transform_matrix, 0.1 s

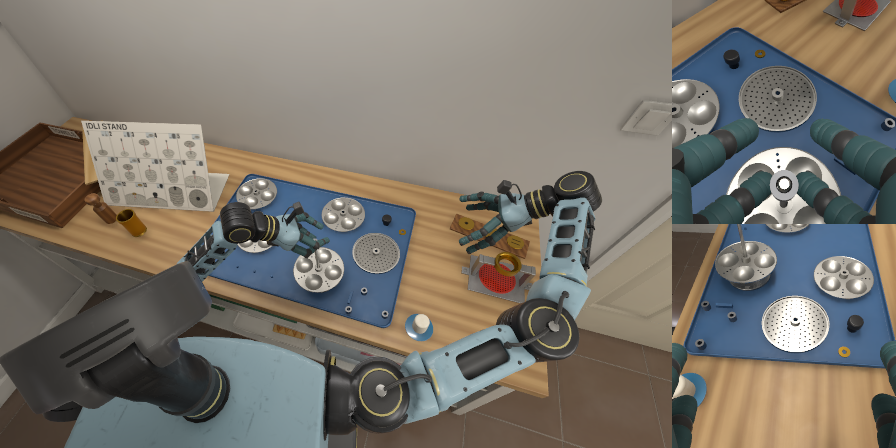R 472 -470 256, 13 75 -65, 98 -17 0, 112, tips 19 -66 131, 19 66 131, -19 66 131, -19 -66 131. L 451 -101 207, 30 -69 -66, -92 -39 0, 30, tips 19 23 131, 19 -23 131, -19 -13 129, -19 14 130. Base. Camera -13 -201 892, 60 6 -80, 6 -100 -4
right matrix: 0.114 0.985 0.132 0.472 0.636 -0.174 0.752 -0.470 0.763 -0.002 -0.646 0.256; gripper: 0.112; thumb: 0.019 -0.066 0.131; index: 0.019 0.066 0.131; middle: -0.019 0.066 0.131; ring: -0.019 -0.066 0.131
left matrix: 0.259 -0.919 0.298 0.451 -0.602 -0.395 -0.694 -0.101 0.755 0.001 -0.655 0.207; gripper: 0.030; thumb: 0.019 0.023 0.131; index: 0.019 -0.023 0.131; middle: -0.019 -0.013 0.129; ring: -0.019 0.014 0.130
base: 0.000 0.000 0.000

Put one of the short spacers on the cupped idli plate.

right matrix: 0.114 0.985 0.132 0.472 0.636 -0.174 0.751 -0.470 0.763 -0.002 -0.647 0.256
left matrix: 0.260 -0.918 0.299 0.452 -0.602 -0.396 -0.693 -0.100 0.755 0.000 -0.656 0.156; middle: -0.019 0.003 0.122; ring: -0.019 -0.002 0.123
